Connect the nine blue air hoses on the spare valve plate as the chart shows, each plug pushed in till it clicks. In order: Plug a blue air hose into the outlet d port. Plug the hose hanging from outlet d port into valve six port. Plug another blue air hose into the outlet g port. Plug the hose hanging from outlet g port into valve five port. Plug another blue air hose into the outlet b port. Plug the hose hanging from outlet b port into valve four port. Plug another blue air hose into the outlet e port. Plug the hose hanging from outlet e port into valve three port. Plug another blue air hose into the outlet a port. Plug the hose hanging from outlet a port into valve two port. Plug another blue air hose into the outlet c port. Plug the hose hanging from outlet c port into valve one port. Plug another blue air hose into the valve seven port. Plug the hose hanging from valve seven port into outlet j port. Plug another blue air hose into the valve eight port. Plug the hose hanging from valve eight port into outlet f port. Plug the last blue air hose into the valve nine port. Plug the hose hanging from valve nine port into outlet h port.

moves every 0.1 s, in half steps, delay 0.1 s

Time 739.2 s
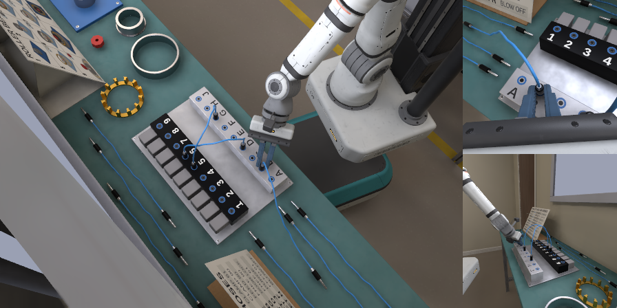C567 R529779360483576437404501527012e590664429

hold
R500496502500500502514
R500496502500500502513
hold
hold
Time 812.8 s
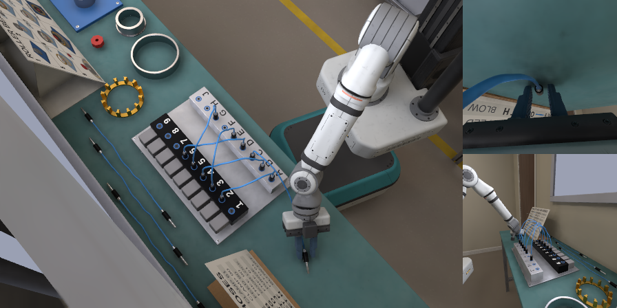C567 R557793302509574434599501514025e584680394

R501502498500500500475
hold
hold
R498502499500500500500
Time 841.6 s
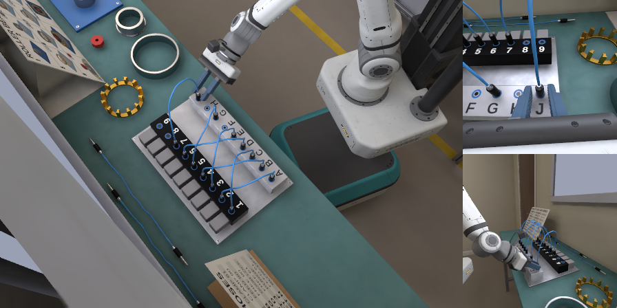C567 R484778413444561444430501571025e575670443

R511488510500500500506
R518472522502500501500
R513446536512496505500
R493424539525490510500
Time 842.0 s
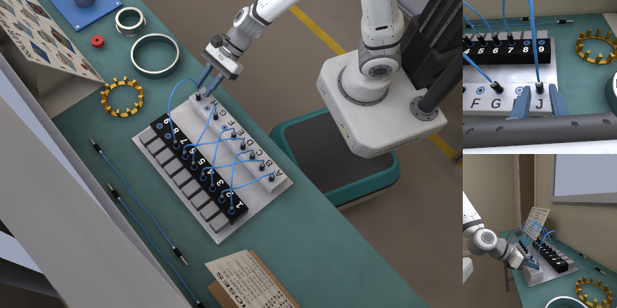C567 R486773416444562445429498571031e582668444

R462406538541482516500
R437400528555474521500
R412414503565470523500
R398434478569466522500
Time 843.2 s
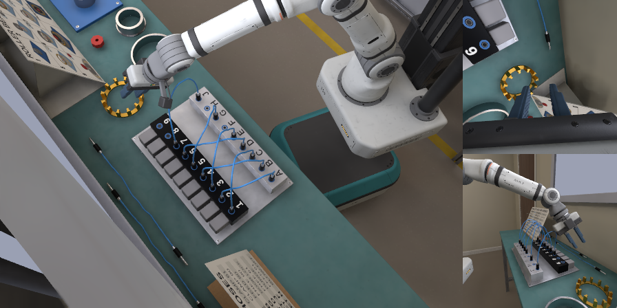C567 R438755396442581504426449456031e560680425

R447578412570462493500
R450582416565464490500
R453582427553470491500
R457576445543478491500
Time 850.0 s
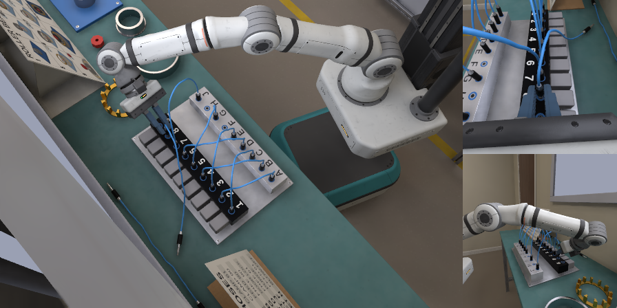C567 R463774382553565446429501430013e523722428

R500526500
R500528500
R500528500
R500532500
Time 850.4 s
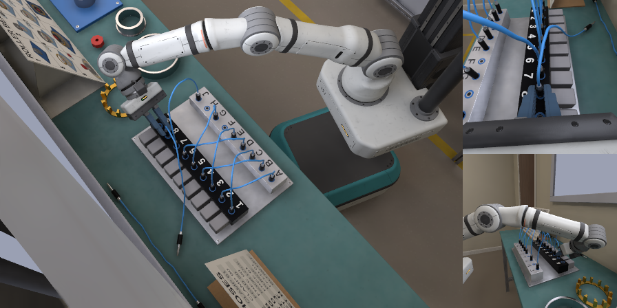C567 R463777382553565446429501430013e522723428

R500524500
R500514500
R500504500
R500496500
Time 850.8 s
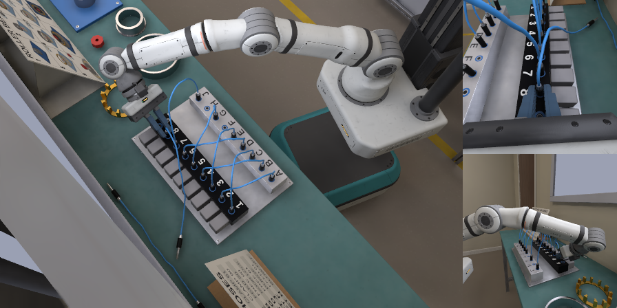C567 R463779382554565446429501430013e522724428

R500494500
hold
hold
R500494500498500500515
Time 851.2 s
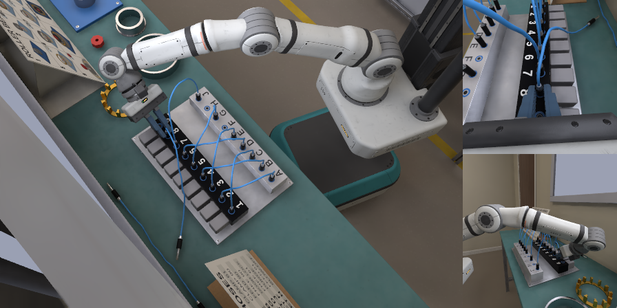C567 R463779382554566447429502430013e522723428

R500494500498500500512
hold
hold
hold
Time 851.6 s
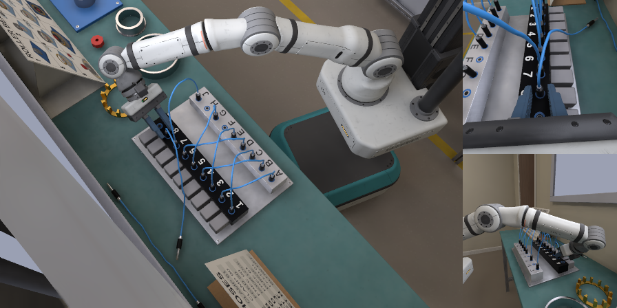C567 R463778382553566446429501430025e522723428

hold
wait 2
R490486511500500500503
R480470519501502498500
R476446520512516491500
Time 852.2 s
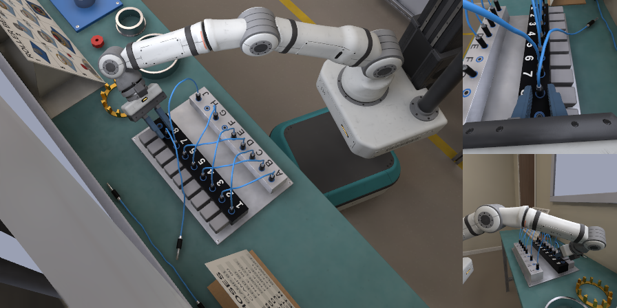C567 R462777383553565446429501430026e522724428

R480428511524534482500
R492410494534552473500
R501410479539562466500
R509422461540568461500
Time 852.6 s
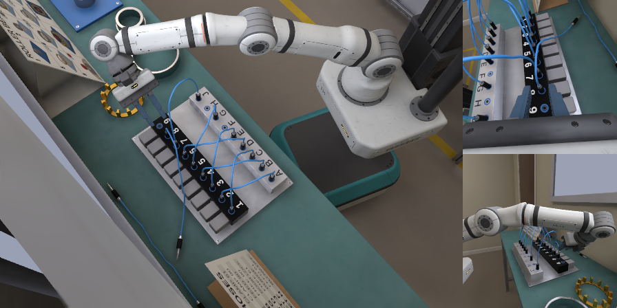C567 R458764385550567445417519448028e521724429

R512438450539570459500
R516456440539572457500
R516470432537572458500
R517484430534572456500
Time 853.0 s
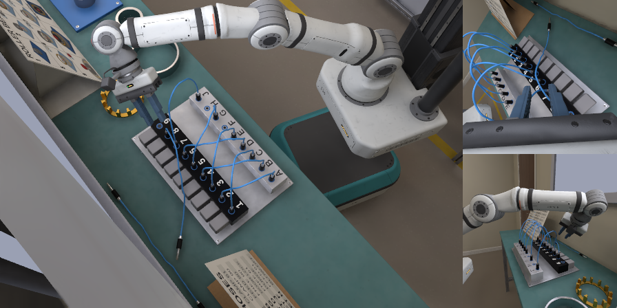C567 R461750374541571442417555509028e529711424

R517492430532572457500
R516500432531574457500
R516504434528574456500
R516512434526574454500
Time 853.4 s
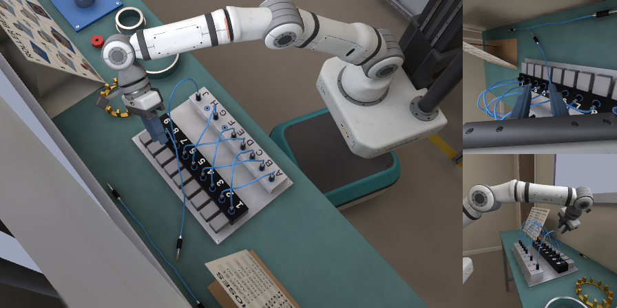C567 R464748361533573441448567553028e534705420

R515518436524576455500
R515526436522576455500
R516528438519576454500
R514538441517576452500
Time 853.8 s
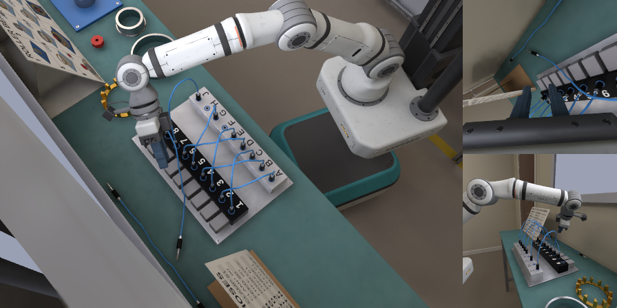C567 R467752347525574438506563578028e540700415

R513544443515576453500
R513548445513576453500
R513554445511576452500
R515560443508576451500
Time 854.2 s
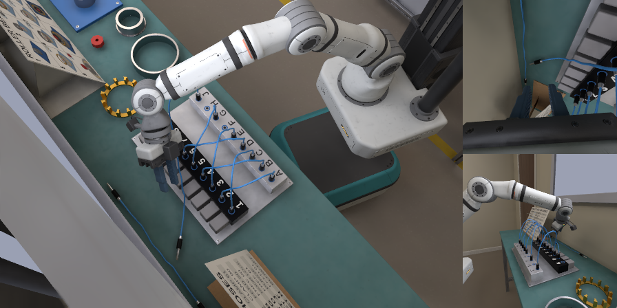C567 R470761336516575436564542564028e544697411

R514566441506574451500
R512566441505568455500
R509564446503558462500
R506554459500536477500
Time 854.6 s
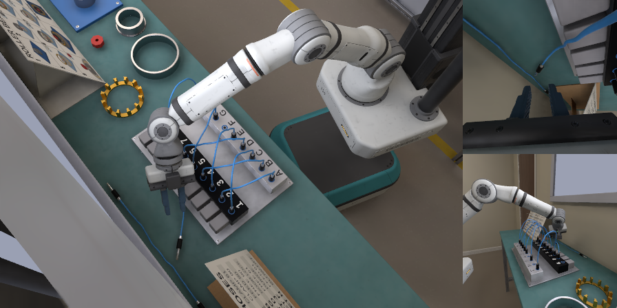C567 R472774324507575434597511523028e545699405

R505542472500516490500
R500524485
hold
hold
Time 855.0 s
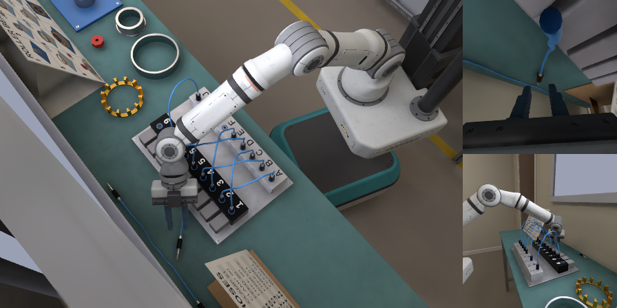C567 R473783317504574433600500506028e544703400

R500498502500500500500
R502502500
R502508493500504500500
R504518484500508500500
R505528478500512500500
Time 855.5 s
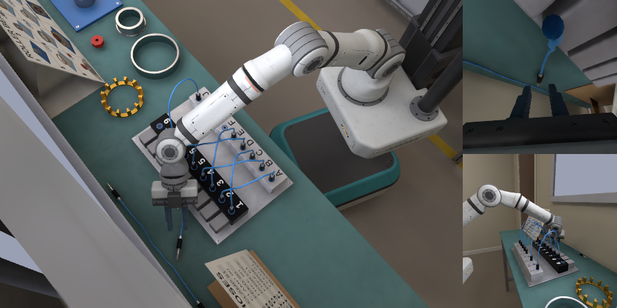C567 R473784317503574433600500505028e544703400

R504534474500512500500
R504532474500508500500
R502528475500504500500
R500520482
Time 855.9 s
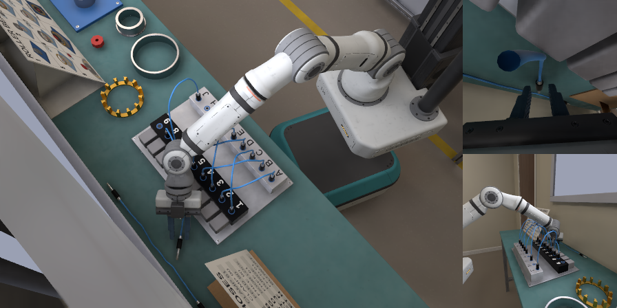C567 R474790312499574433600500498028e545705397

R499516488
hold
R501504498500500500472
hold
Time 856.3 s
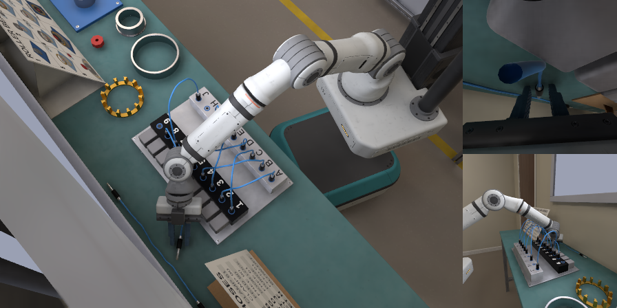C567 R474793309498574433600500497028e544707395

hold
hold
hold
R498504499
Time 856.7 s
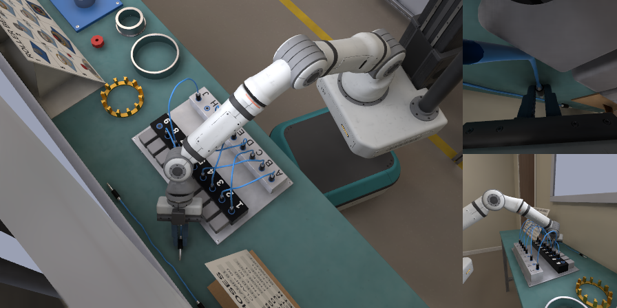C567 R475793309499574433600499497013e544707395

hold
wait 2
R500484506500500502500
R501462514501498504500
R507426527501490512500
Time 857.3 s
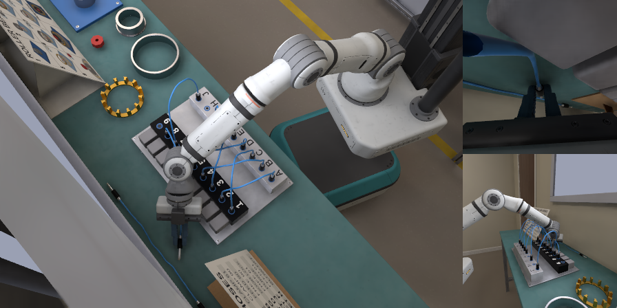C567 R474792310498574433600500497013e544707395

R511404536501482522500
R515382542502474532500
R517374545504468540500
R518368547507464544500
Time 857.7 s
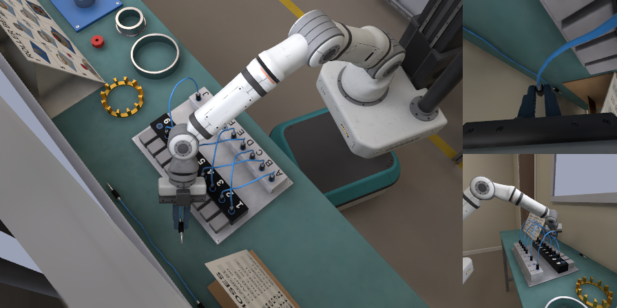C567 R477771317494574433598518511013e551695402

R518368547508462548500
R518368547509460551500
R518370549511456553500
R520376557514456554500
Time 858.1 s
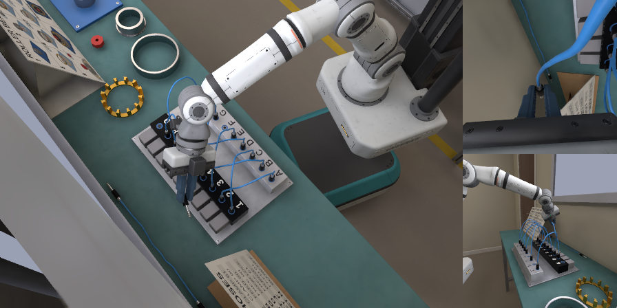C567 R480744327486574435579548538013e564681411

R523386568514454554500
R533410591514454556500
R540438610518452557500
R545468623520452557500
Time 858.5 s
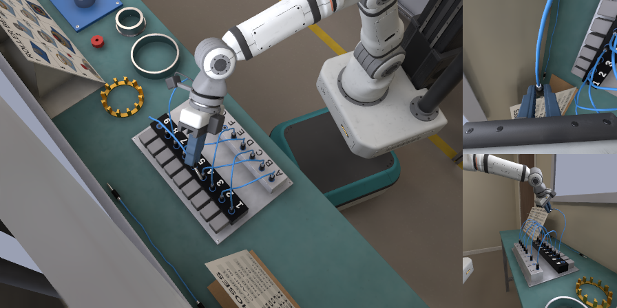C567 R486723343478574436538567564013e578671422

R547488629520454557500
R547500630522454556500
R547504630524456554500
R547516629525456551500
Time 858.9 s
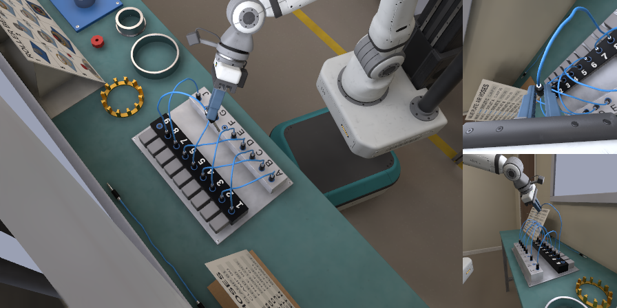C567 R495720369469572438486561578013e598664436

R545534621525458551500
R533572589525460549500
R517608553526464547500
R502634518525466543500
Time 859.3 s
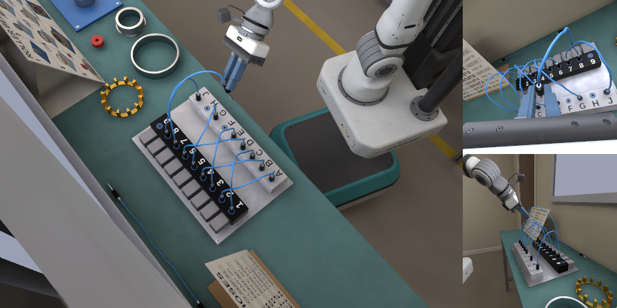C567 R504730390461569439445536576013e614663442

R496638499522468540500
R496630491521474534500
R496616491517480529500
R497588495511486520500
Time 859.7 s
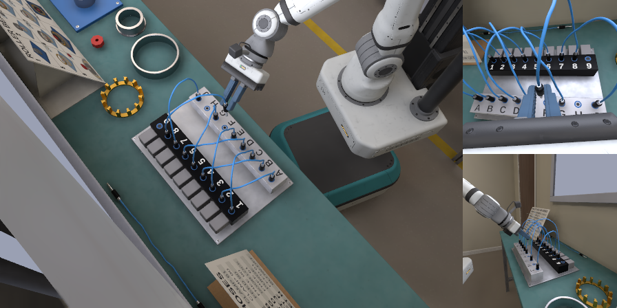C567 R503760390455567441424505564013e602663439

R498560499506492509500
R500530500
hold
R500498500500500502500
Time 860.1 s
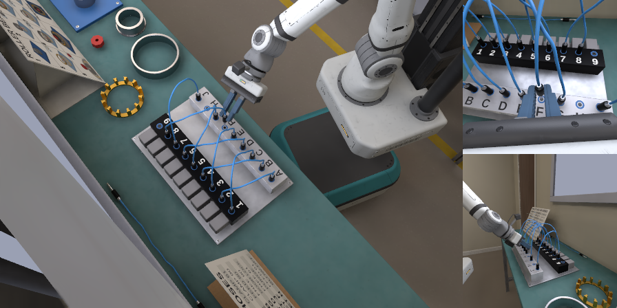C567 R503768390454567442421500562013e596664438

hold
R500500500
hold
hold
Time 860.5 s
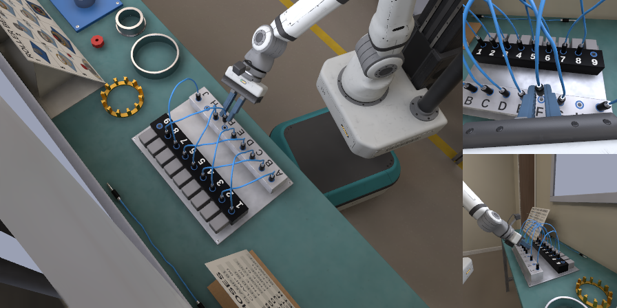C567 R503768390454567442421499562013e596664438

R498508500498500499500
R498516500497500497500
R498516500
R500512500
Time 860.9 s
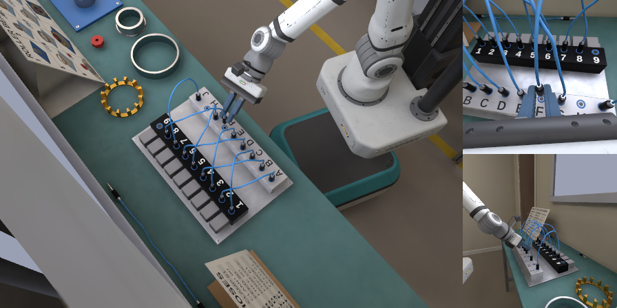C567 R503770390455567441421502562013e594665438

R502510500
R500514500
R500516500
R500516502
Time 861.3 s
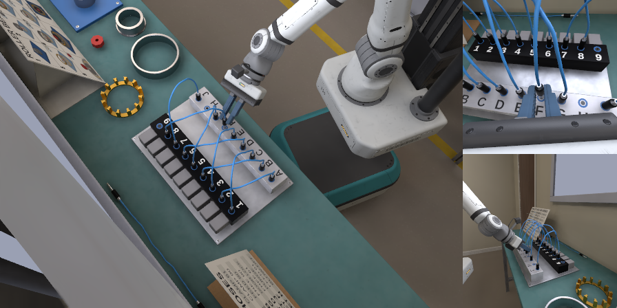C567 R503772390455567441421501562013e592665437

R500512500
hold
hold
R500510500
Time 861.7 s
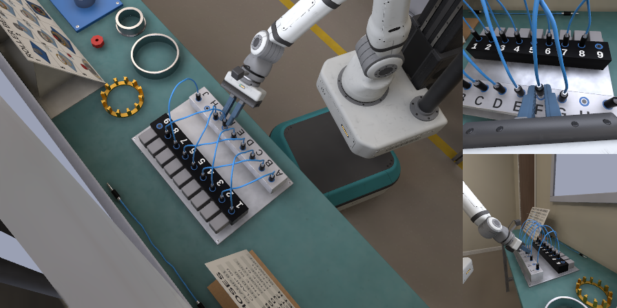C567 R503774390455567441421501562013e590666437

R500520500
R500528500
R500528500
R500530500
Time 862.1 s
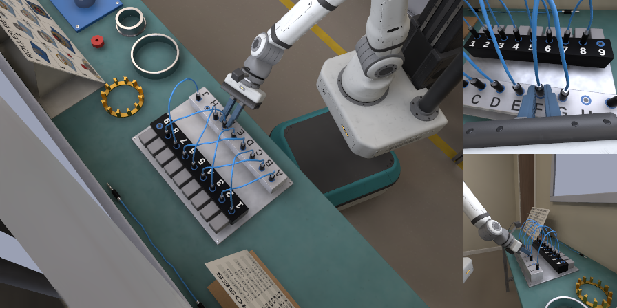C567 R503777390454566440421501562013e588666437

R500532500
R500524500
R500516500
R500508500
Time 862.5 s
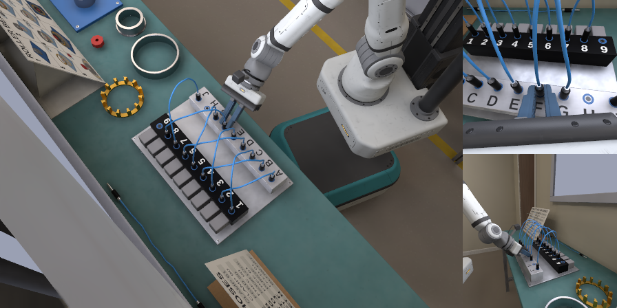C567 R503779390454565440421501562013e585667436

R500498500
hold
R500496500
hold
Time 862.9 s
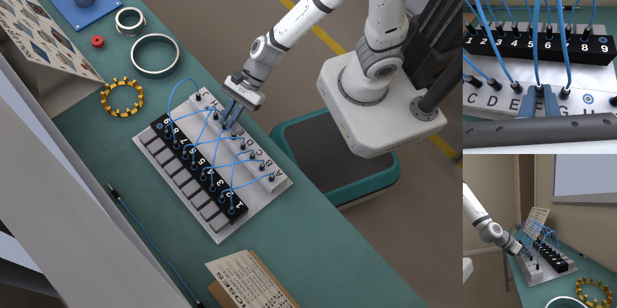C567 R503779390455567441421501562013e586667436

hold
R500496502498500500514
R500496502498500500512
hold
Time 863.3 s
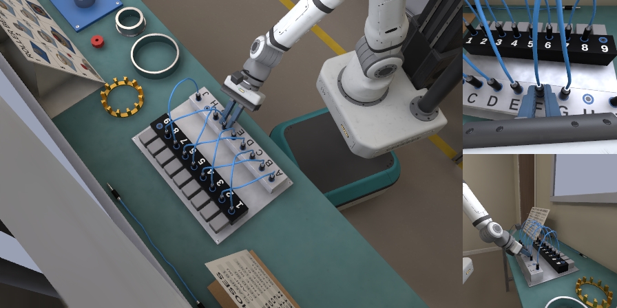C567 R503779390455567441421502562014e586667436

R502500500
hold
hold
hold
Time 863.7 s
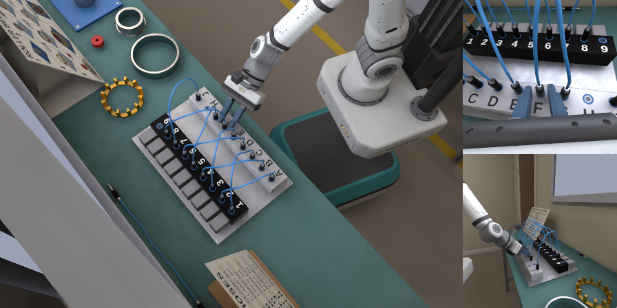C567 R503779390455567441421502562025e586667436

R509486512500500500509
R518466524502498501500
R524432529510494506500
R521404526519490512500
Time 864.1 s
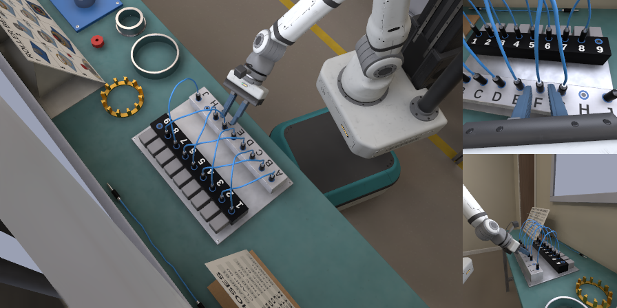C567 R506774393455567441421501561030e591665438

R513380517529484517500
R506368507537480524500
R490366492542476527500
R474372478546472526500
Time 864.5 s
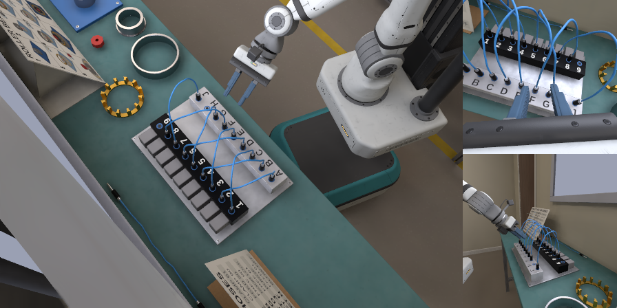C567 R507746395451573452415473546034e617663442

R446402456549468525500
R419436434554468526500
R401472416555466523500
R395490409557464523500
